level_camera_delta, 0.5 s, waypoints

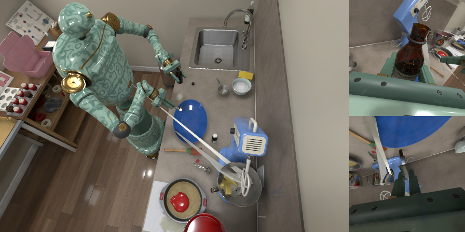R -132 973 582, 72 64 -29, 38 -1 92, 11. L -65 927 759, 59 21 -78, -80 0 -60, 44. Base. Camera 2130, -10 88 46, 99 12 0

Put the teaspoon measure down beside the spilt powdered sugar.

R501500501500499500489 L500500500500500500491 B516566500
